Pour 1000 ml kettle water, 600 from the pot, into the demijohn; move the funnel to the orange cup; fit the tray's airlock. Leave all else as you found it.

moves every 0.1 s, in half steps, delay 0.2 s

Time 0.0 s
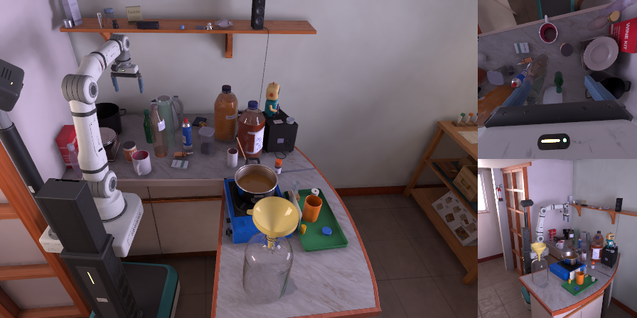C539 R375675594500600501400500506110e365626502

hold
B497500498
B489500491
B478500481
B467501470
R501498493 B458501460
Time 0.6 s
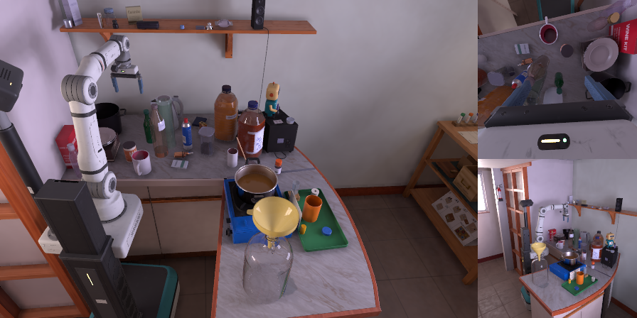C539 R375675590500600500400500507110e365627497

B451501452
R502500499 B447501445
B446502440
B449502437
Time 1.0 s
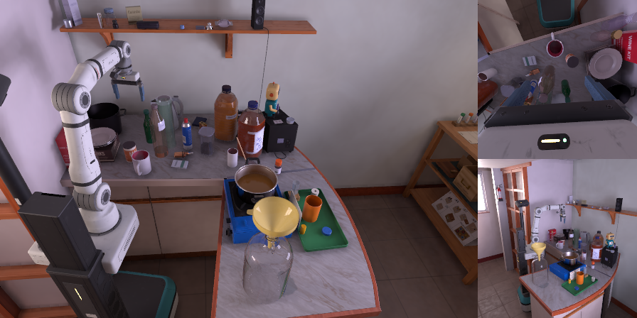C539 R382675569500600500401499515110e365626478

B454502441
B461503447
B470503456
B482503468
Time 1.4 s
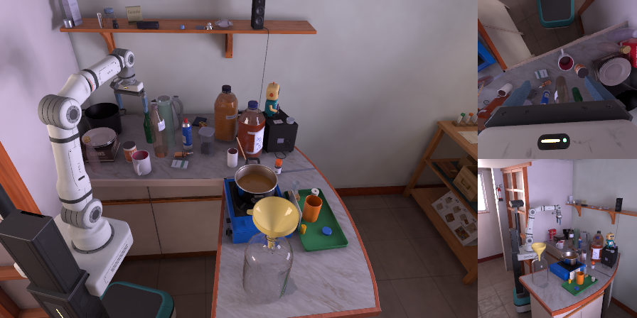C539 R392675547500600501403499526110e365626459

B494504481
B502504485
B507504479
R501500502 B511504470
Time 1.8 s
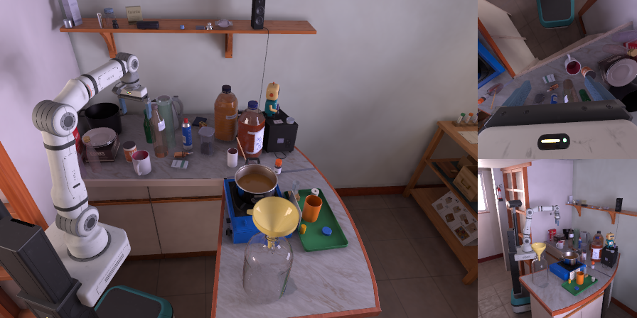C539 R397675541500600501405499530110e365626454

B516504458
B520503444
B524502428
R502500499 B528501413
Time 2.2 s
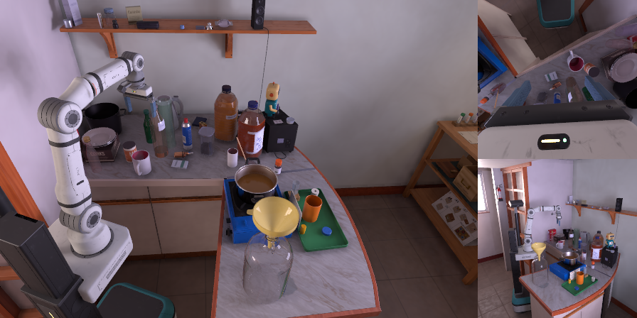C539 R404675544500600501406500535110e369626459

R504500498 B531500401
B534498390
R502500499500502500500 B537496380
B539494375
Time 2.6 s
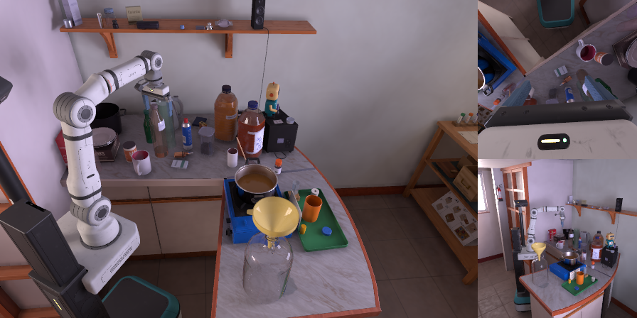C539 R425675547500600501412500548110e378626468

B540493371
B542489370
B546486375
B544487381
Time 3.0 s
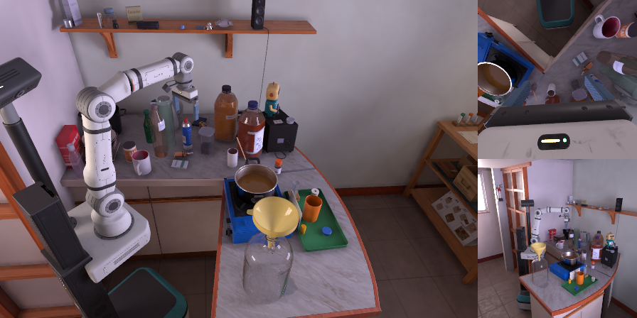C539 R459674541501600501428500569110e394626477

B541489387
B543482403
B544478416
B539482419
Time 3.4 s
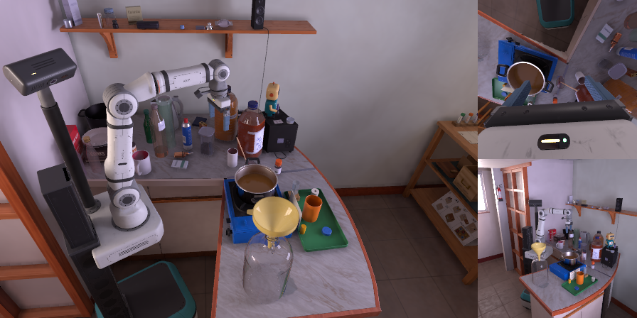C539 R494674524501600501452500588110e413626482

B537480420
B537475436
B531475438
B525476438
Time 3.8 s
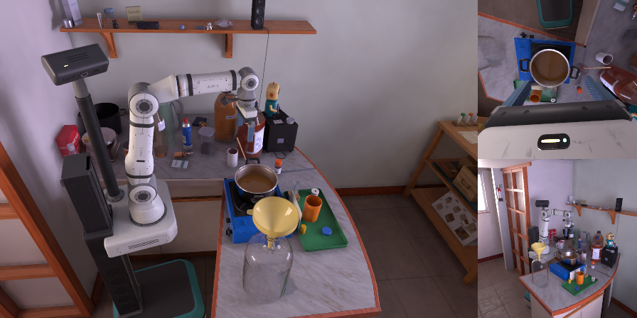C539 R521675505501600501473500596110e432626483

B525472451
R504500498500498500500 B521469462
B514470466
B510469473
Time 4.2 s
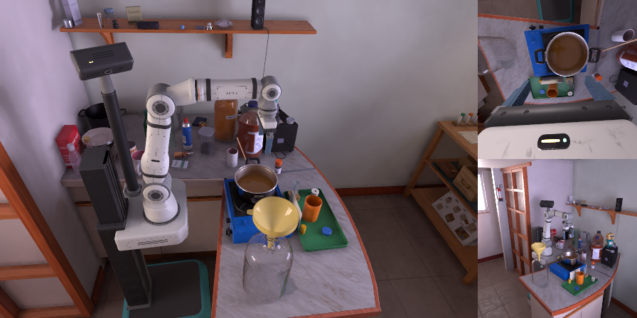C539 R538676489500600501489499599110e445627483

R491496504 B508466489
B504466498
hold
hold
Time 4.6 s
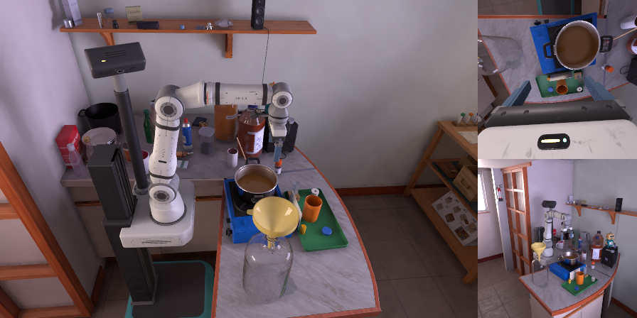C539 R542676482500600501495499600110e449627482

hold
hold
hold
hold
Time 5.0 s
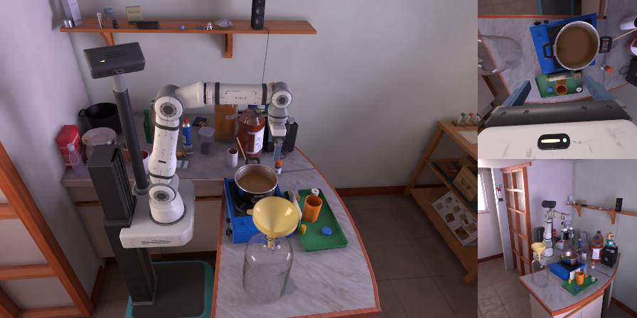C539 R541675483500600500494500600110e448627482

hold
hold
hold
hold
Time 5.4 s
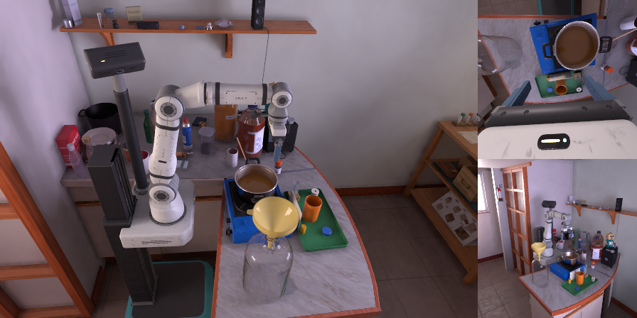C539 R541675483500600500494500600110e448627482

R484502522504504505460 B500500500
R467506549508510508460
R448508577512516512460
R438510592513518516460
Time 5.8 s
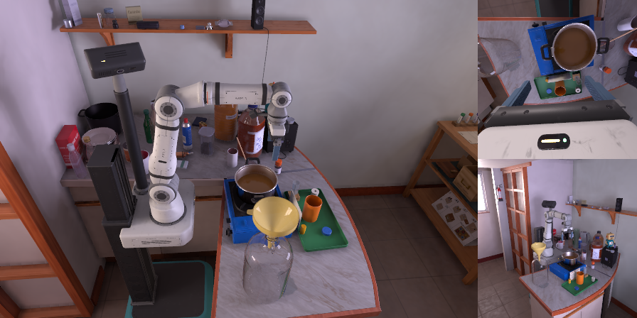C539 R537676487498600503498497600106e447626482

R436512600514518518460
R434512600516520517460
R433510601516520517460
R433510601516520517465
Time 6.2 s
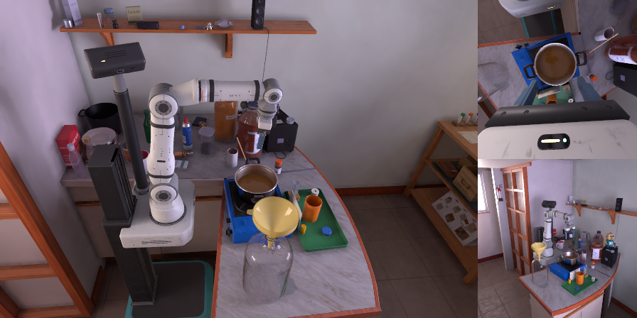C539 R525678507488598513511488599070e441626483

R433510603516520517500
R433512603519520518500
R433510603519520518500
R435510602519520518500
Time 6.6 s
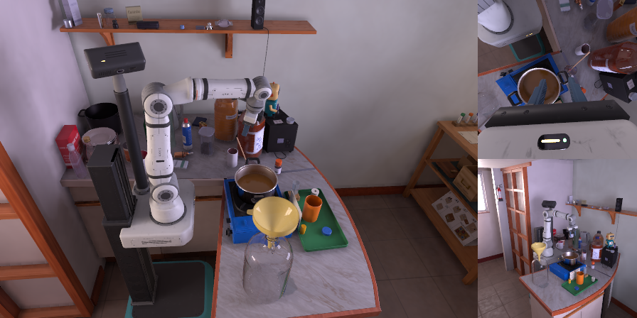C539 R511681528479594526527480594035e436625483

R435510602516520517500
R435510602516520517500
R435508602518520516500
R435508602519520518500
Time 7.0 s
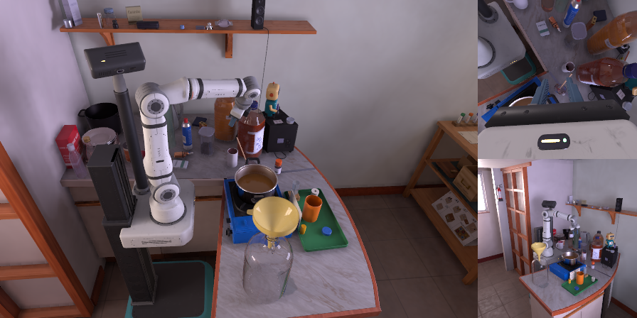C539 R498683548473588540542474587035e432625482

R437508601519520518500
R438510603516520517500
R438508603516522517500
R435508602516522517500
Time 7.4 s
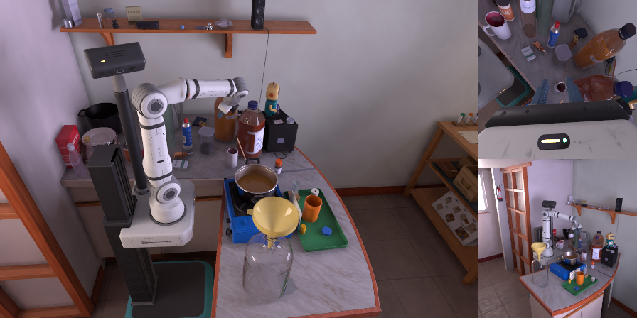C539 R485685569469579553557471577035e431625481

R437508601518520516500
R437508601518520516500
R440508602519520518500
R437508601519520518500
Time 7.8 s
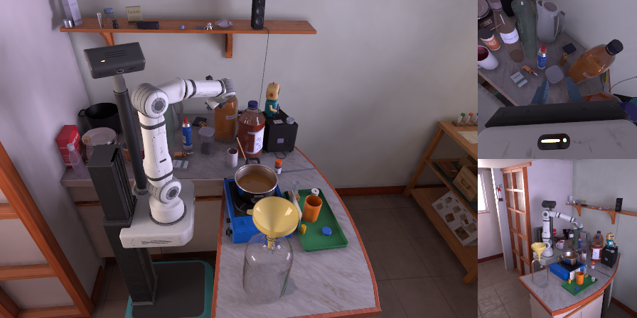C539 R472686589469569566571471564035e432625482

R439508601516520517500
R442508597515520515500
R451508582514518513500
R462506562512514512500
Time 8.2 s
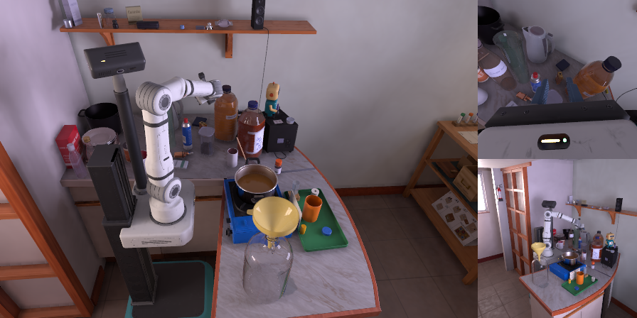C539 R459688610471557577582474551035e434625488

R478502536
hold
hold
hold
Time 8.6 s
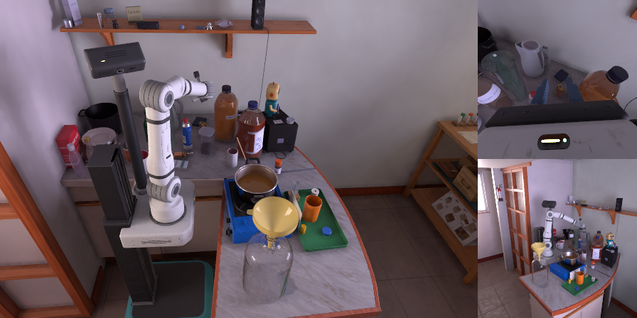C539 R454689618473552581586476545035e435626491

hold
hold
hold
R491512524503500501500
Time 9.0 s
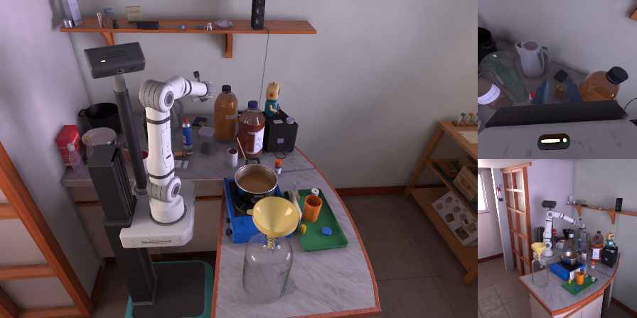C539 R454689618473552581586476544035e435626491

R480526550505500502500
R470542576505500502500
R465548589505500502500
R460550594508500503500
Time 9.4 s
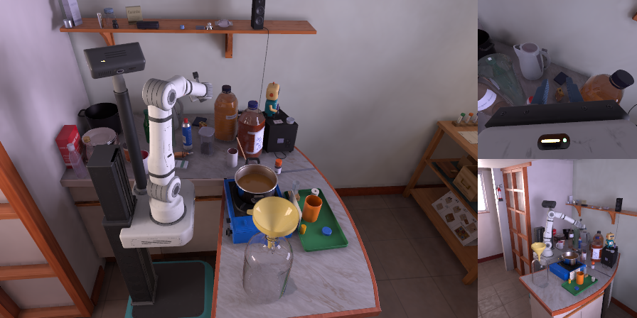C539 R451694627472549582587476544035e438627499

R461552595508500503500
R462552597508500503500
R462550597508500503500
R462550597508500503500
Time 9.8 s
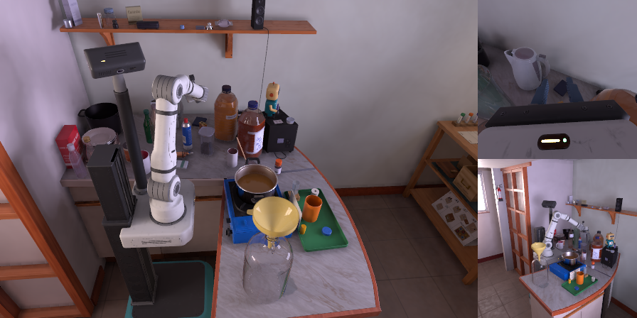C539 R443704646471545584587476543035e440632518

R461552595508500503500
R459554586
R457556573505500502500
R456554558
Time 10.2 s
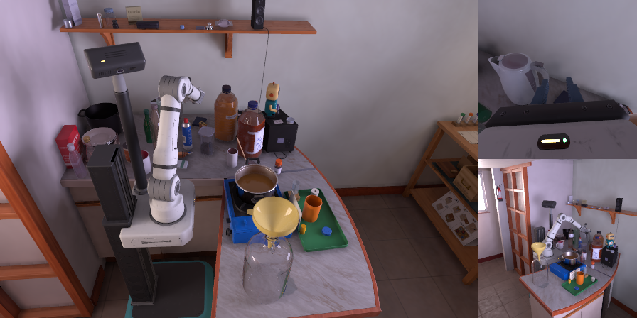C539 R434715666470541586587476542035e440642537

R458556549
R460552539
R465546530
R479526518
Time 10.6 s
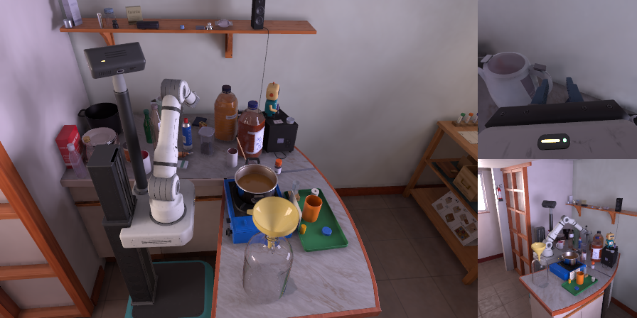C539 R426727676470540587587476542035e437651549

hold
R500500500
hold
hold
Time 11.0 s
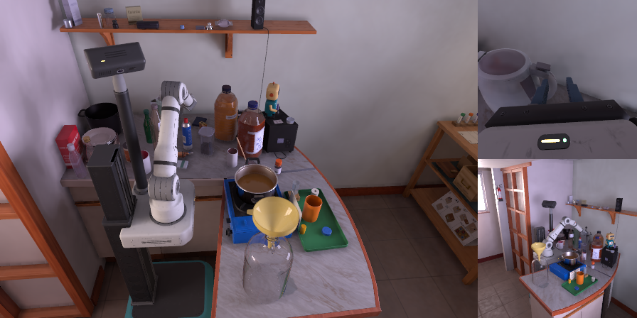C539 R423730679470539587588476542035e436654552

hold
hold
R493516503497500499500
R489532509495502498500
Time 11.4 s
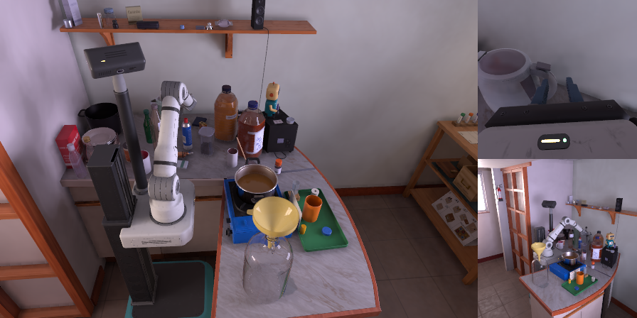C539 R423730679470539587588476542035e436654552

R484542513494504496500
R486538517495504498500
R488532518
R490526522
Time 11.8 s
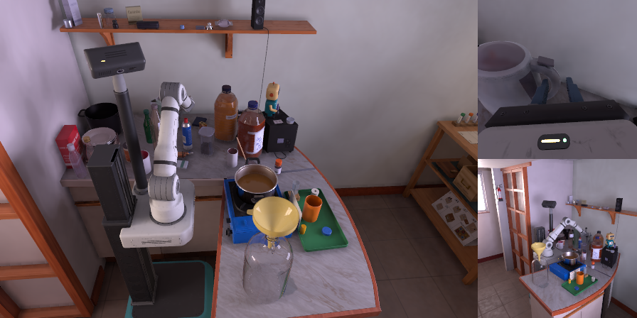C539 R420737681472543586588476541035e434658556

R492522523
R492520523
R492518523
R494518522
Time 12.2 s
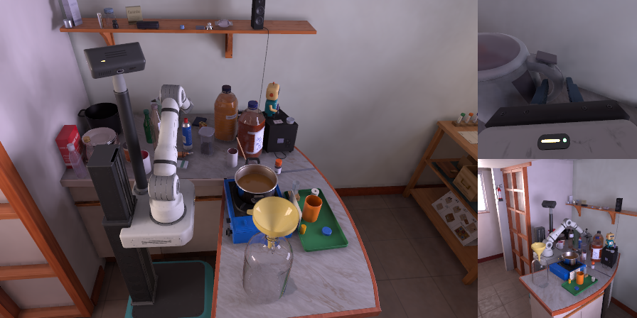C539 R418742686472543586588476541035e433663560

R497512514
hold
hold
R499498498
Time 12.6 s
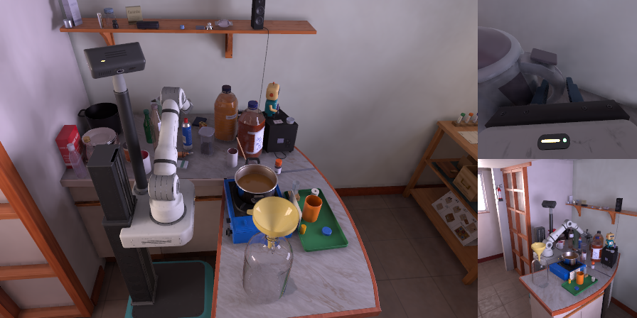C539 R418745689472544586588476541035e433666563

R500498500499500498464
hold
hold
hold
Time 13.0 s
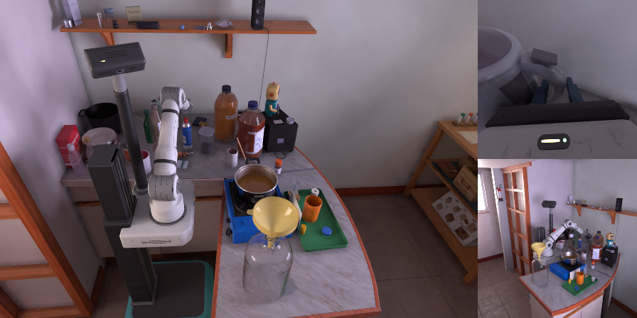C539 R418745689473544586588475541035e433666562

hold
hold
hold
hold
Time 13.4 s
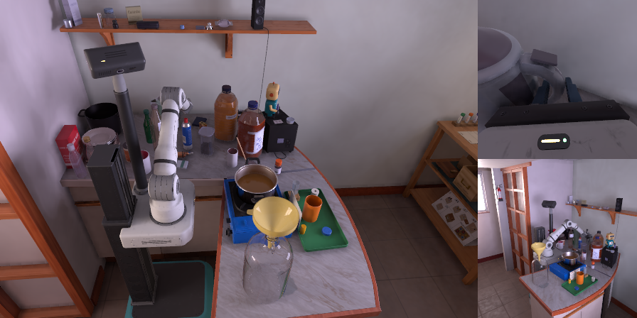C539 R418745689473544586588475541024e433666562

R497502499500500500500
hold
hold
hold
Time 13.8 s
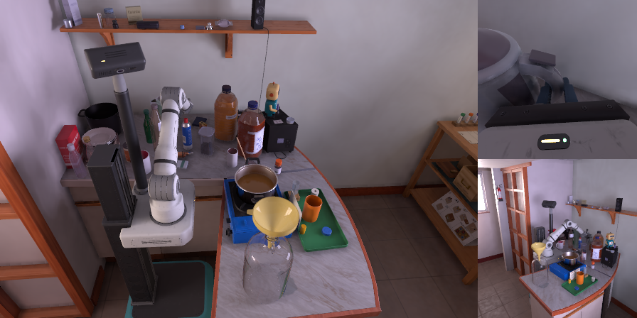C539 R418744689472544585588476541022e433666562

R497492499497500508500
R500482500494500516500
R500474500492500521500
R502464499491500524500
